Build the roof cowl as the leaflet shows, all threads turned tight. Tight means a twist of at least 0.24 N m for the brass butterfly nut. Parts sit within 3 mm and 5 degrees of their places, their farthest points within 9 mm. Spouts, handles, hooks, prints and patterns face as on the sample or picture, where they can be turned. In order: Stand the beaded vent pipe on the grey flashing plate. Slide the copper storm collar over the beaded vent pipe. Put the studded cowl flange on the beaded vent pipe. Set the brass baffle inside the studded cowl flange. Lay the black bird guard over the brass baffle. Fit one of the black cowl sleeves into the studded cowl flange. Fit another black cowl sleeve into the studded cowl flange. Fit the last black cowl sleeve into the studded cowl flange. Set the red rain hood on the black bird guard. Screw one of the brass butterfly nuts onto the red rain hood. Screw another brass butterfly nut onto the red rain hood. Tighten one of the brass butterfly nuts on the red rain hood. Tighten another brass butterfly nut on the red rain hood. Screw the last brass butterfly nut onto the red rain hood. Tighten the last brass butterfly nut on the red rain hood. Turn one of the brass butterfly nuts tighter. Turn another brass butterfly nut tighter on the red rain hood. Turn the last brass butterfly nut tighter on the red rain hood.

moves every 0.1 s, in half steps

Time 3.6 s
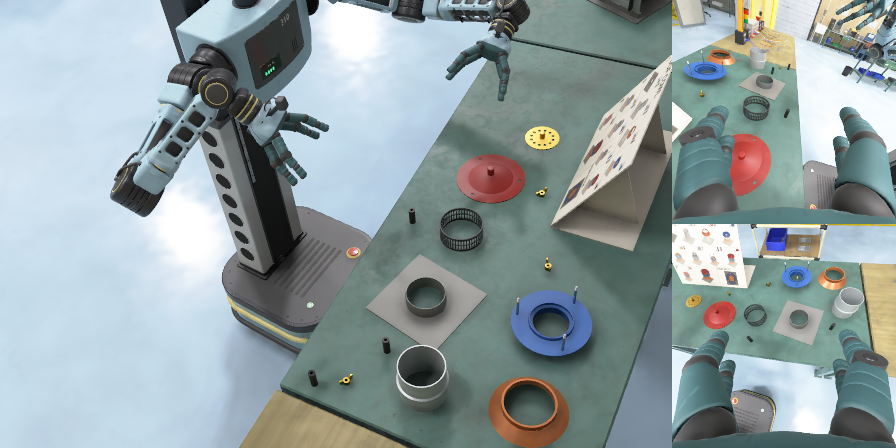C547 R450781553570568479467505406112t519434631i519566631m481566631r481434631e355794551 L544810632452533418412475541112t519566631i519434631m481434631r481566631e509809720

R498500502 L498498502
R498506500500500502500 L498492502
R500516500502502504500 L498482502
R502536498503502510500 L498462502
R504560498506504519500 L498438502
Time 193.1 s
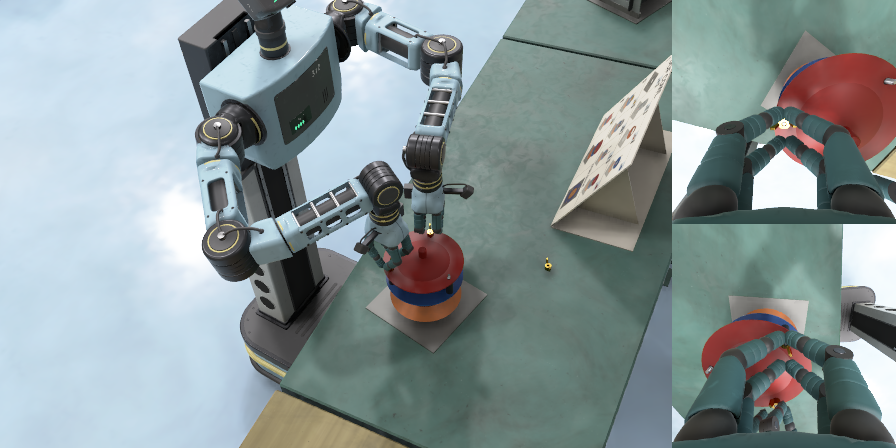C547 R487824515500600500415500553000t518494630i519508630m481508630r481495630e415782493 L509827537500600500485500401000t519506630i519493630m481495630r481509630e522776612

R498498504500360500500 L500508502500572500500
R498500504500358500500i500497499 L500504504500614500500
R498500502500358500500 L500500504500632500500
R500506502500360500500 L500500504500636502500
R500512502500360500500e500500500 L500498504500630502500
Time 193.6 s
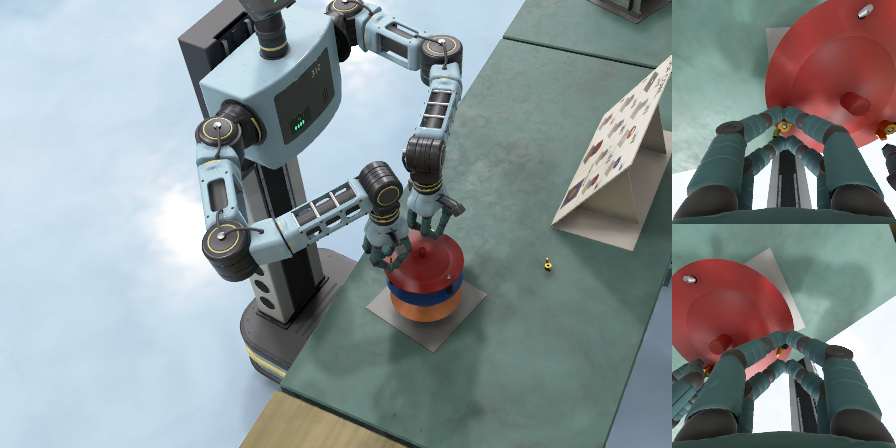C547 R487825515500600500411500454000t518494630i519508630m481508630r481495630e415782493 L509828537500600501423501437000t519506630i519493630m481496630r481509630e522776612

R500518504500360500500e500500500 L500498502498592500500
R500518504500374498500e498500500 L502498502498548500500t500495498i500509497m500507497r500492497
R500512504500452498500 Lm500506497
R500508502500540500500m500496499 Lt500494498i500510496m500507497r500491496
R500502502500606500500t500503500 L500500502t500493498i500510496m500507497
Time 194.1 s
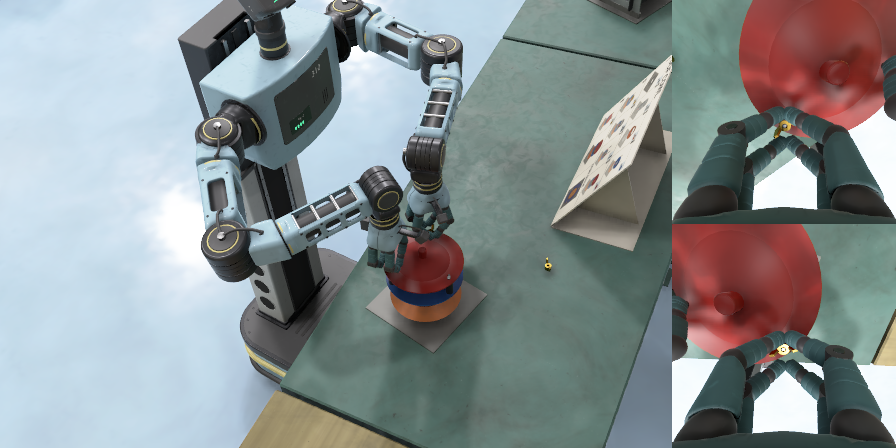C547 R487828516500600500452500412000t518494630i519508630m481508630r481495630e414782493 L509828537500600500404500472000t519506630i519494630m481497630r481509630e522776613

R500500502500632500500 Lr500490496
R500498502500638500500t500503499 Li500511496m500508497
R500500502500640500500
R500500502500640500500 Lt500493497
R502500502498640500500 Lt500494498i500510496m500506497r500492497
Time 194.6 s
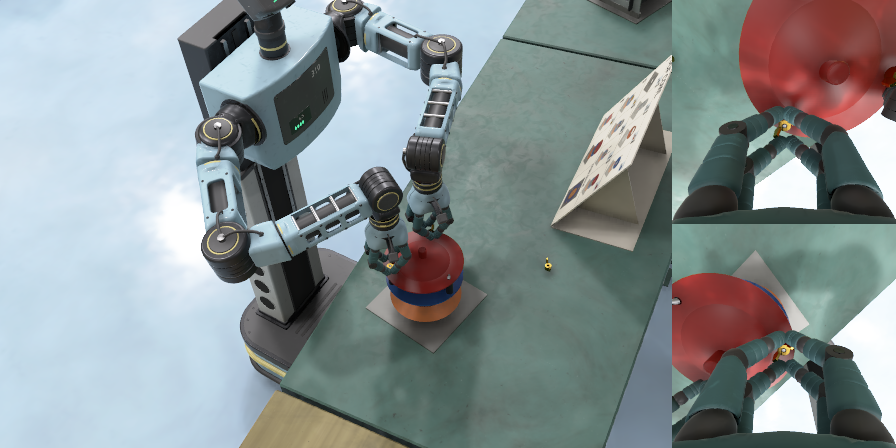C547 R487828516500600501400500493000t518495631i519508631m481508631r481496630e414783493 L509828537500600500404500472000t519505631i519494631m481497630r481508631e522776613

R502500502498640500500e504498500 Lt500495499i500508497m500504498r500495498
R502500502500640500500t500502499 Lm500503499
R500498502500640500500m500496498r500501499 Li500508497
R500498500500640500500m500496498 Li500508497
R502498500500642500500m500496498 Lm500504498
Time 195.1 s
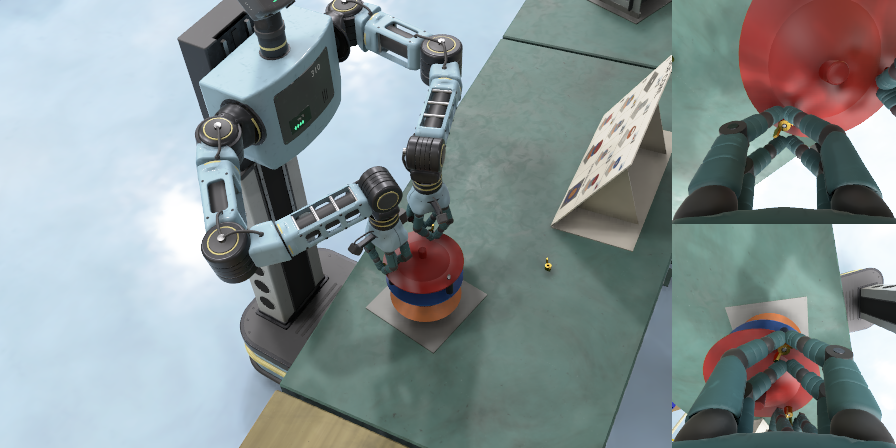C547 R487828516500600500442500582000t518495631i519508630m481509631r481496629e414783493 L509828537500600500404500472000t519505631i519493632m481497630r481509631e522776613

R502500500500642500500 Lt500495498i500510496m500505498r500493498
R500500502500642500500m500496498 Lt500494497m500506497r500492497
R500500502500640500500t500502499e502498500 Lt500496498i500508496m500503498r500495498
R502500502500640500500r500499500 Li500508497
R502500500500634500500
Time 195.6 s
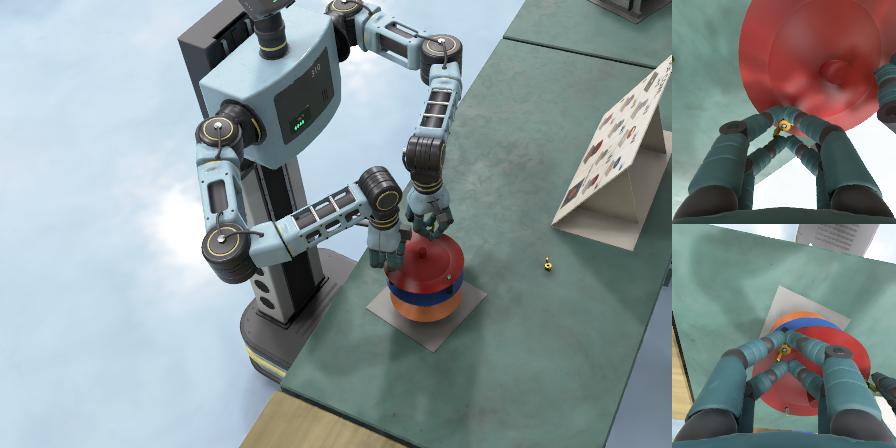C547 R487828516500600500541500591000t518495631i519507630m481510631r481498628e414784493 L509828537500600500404500472000t519505631i519493632m481496630r481509631e522776613

R502500500500596500500t500502499 Lm500504499
R502500500500552500500i500499499m500495498r500497501
Ri500501500m500494498r500494503 Lt499495498r500495498
R502500500500508500500t500503498i500502500 Li500510496m500506498r500494498
Ri500503500r500492504 Lt499494498i500511495m500507497r500493497
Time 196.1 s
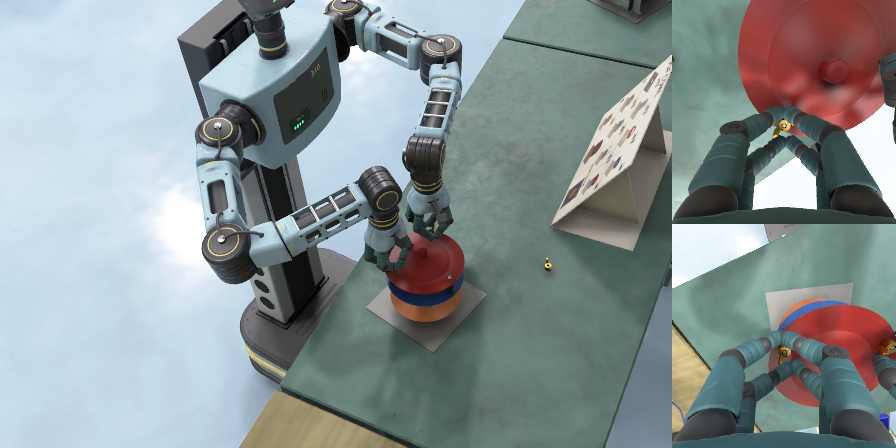C547 R486828516500600500574500567000t518492631i519503629m481513632r481503625e414784493 L509828537500600500404500472000t519505631i519493632m481496631r481508631e522776613

Lt500493497m500508496r500492496
Rm500494498 Li500512494m500508496r500491496
R504494498500488500500t500503499r500491504 Li500513494m500509496r500490496
R504488498500466500500i500504500
R504482498500444500500
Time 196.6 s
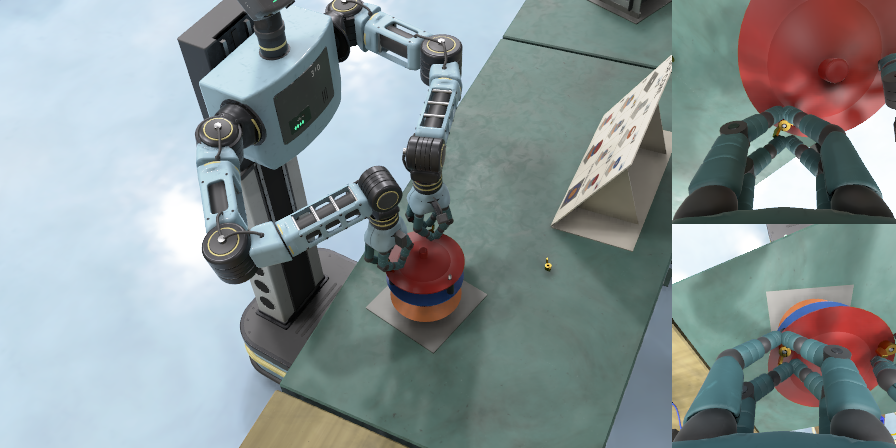C547 R487828516500600500569500572000t518492631i519504628m481513632r481503625e415784493 L509828537500600500404500472000t519505631i519494632m481496631r481508631e522776613

R502478500500432500500 L500500504
R500478500500428500500m500495498
R500482502500426500500t500502499i500498499m500495497r500499500 Li500511495m500507497r500492497
R500494502500426500500t500504498i500494498m500493496r500504498 Lt500494497i500510495m500506497r500493497
R500506504500426500500t500498501i500505502m500503501r500493502 Li500511495m500507496r500492496
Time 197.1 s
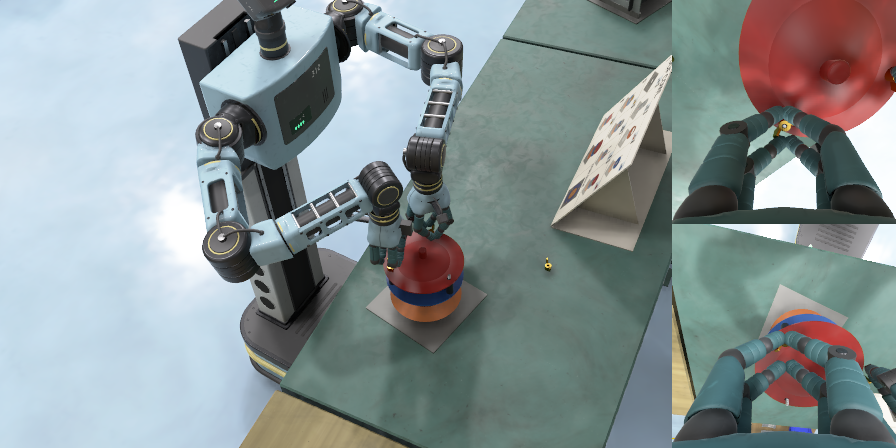C547 R487824515500600500525500597000t518494630i519508629m481508629r481495628e415783493 L509828537500600500404500472000t519505631i519494632m481497631r481509631e522776613

R500514504500426500500i500505502m500504502 Lt500493497i500512494m500508496r500491496
R498518504500426500500i500504502 Li500513494r500490496
R498516502498462500500t500500501i500501501m500501501
R500510502498524500500i500499501m500499501r500499501
R500504502500580500500t500502500i500498500m500497500 Lt500496498i500507497m500503498r500495498
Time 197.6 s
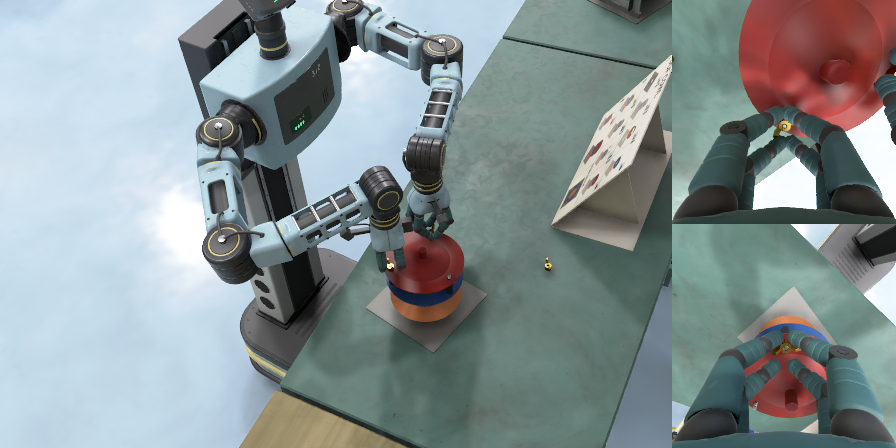C547 R487828515500600500490500600003t518493631i519512631m481511631r481488630e415784493 L509828537500600500404500472000t519505631i519494632m481497630r481508631e522776613

R500500502500612500500t500501499i500499499m500498499r500499500e502500500 Lr500496498
R500500502500622500500t500505497i500494497m500493496r500506497 Lt500497498i500506497
R500500504500624500500t500506497i500491496m500491495r500509496 Lt500495498i500509496m500505498r500494497
R502496502500576500500i500493497 Lt500496498i500508496m500504498r500495498
R504490502500494500500t500501500i500500501m500500501r500501500 Li500507497m500504499
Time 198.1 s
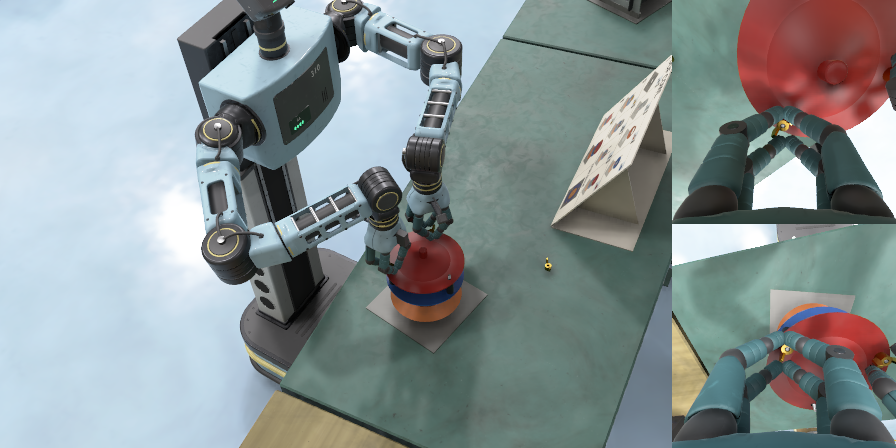C547 R486828515500600500564500576000t518495630i519506629m481505628r481492629e414784493 L509828537500600500404500472000t519505631i519494632m481496630r481508631e522776613

R504484502500418500500i500502501m500501501 Lt500495498i500509496m500505498r500494498
R504480504500376500500i500501500 Lt499494498i500510496m500506497r500493497
R500480504500362500500 Li500511496m500507497r500492497
R498484504500360500500t500503499i500497498m500497499r500503499 Lt500494498i500510496r500493497
R498490502500360500500t500500501i500499502m500499502r500501502e498488498 Lt500495498i500508496m500504498r500495498
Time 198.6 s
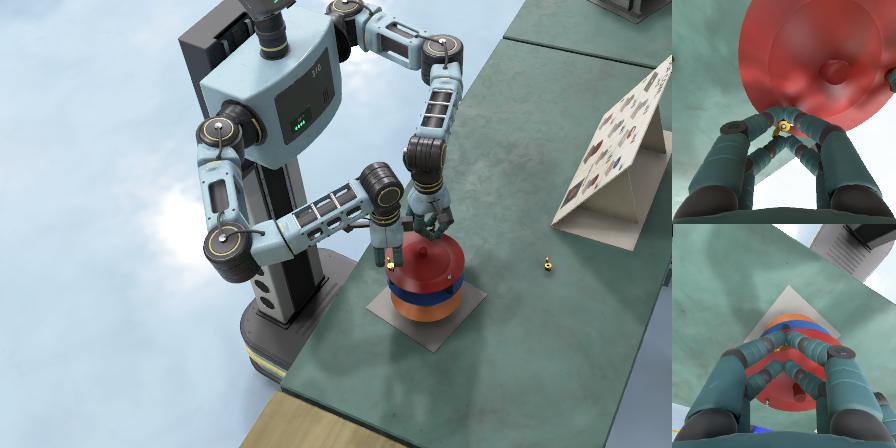C547 R487825515500600500492500600000t518495630i519509630m481506629r481491629e415783493 L510828537500600500404500472000t519505631i519494632m481496630r481508631e522776613

R500494504500358500500i500500502
R500498504500358500500i500499501m500498501r500502501
R500498504500358500500i500496500r500505500 Li500508497
R500498502500358500500t500504498i500495498m500495498r500505498
R498498502500358500500t500508497i500490496m500490496r500509496
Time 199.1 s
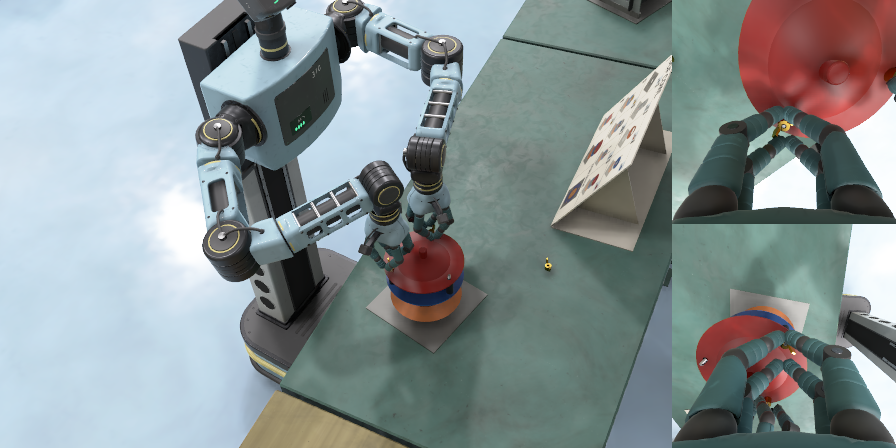C547 R487824515500600500409499543000t518494631i519508631m481506632r481492632e415782493 L509828537500600500404500472000t519505631i519493632m481496630r481508631e522777613

R498498502500358500500t500506498i500494497m500493497r500506497
R500500504500358498500t500504499i500495498m500494498r500504498
R500504504500358498500r500505498
R500510504500360500500i500495498
R500514502500360500500t500503499r500505498
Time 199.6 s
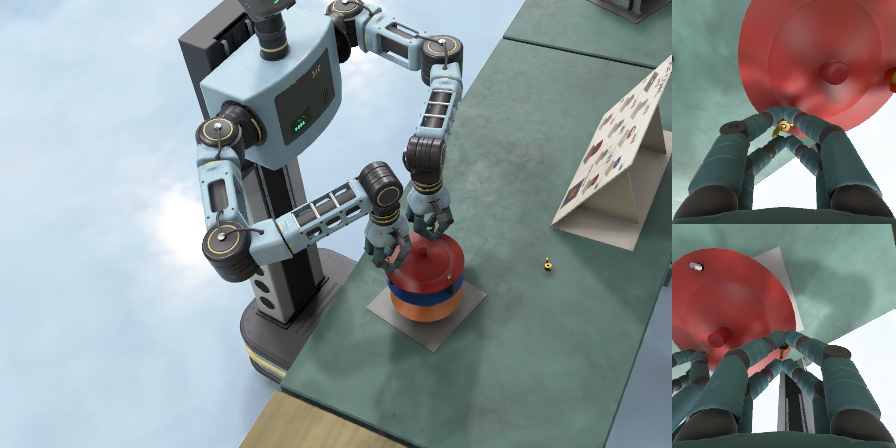C547 R487825515500600500418500443000t518495631i519508631m481505632r481492631e415782493 L509828537500600500404500472000t519505631i519493632m481496630r481508631e522777613

R500518502500358500500i500496498m500495498e498500500
R500516502500408500500t500502498
R496516502498498500500r500505498
R498514498498578500500m500495497
R498514498500624500500m500495497 Li500510496m500506498r500494498
